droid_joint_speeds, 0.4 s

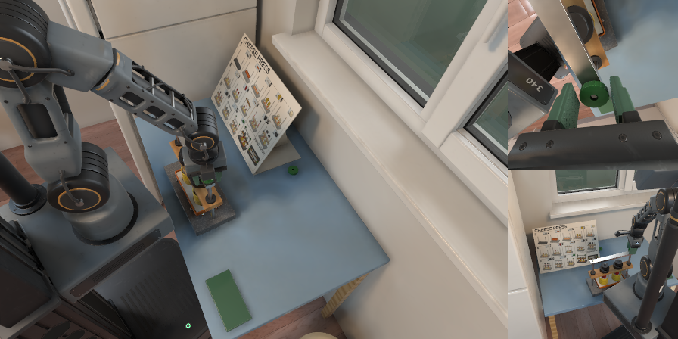R joints 26 -2 144 9 38 -94, 304 -98 259, 4 8 -100, 88 -48 0, 44. Torso joints 572. Base. Camera 44 -526 965, 42 41 -81, 73 -68 3

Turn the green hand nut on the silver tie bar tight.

[-0.12, 0.01, -0.01, -0.30, 0.00, 0.35, 0.53, 0.000, 0.000, 0.000, 0.000]
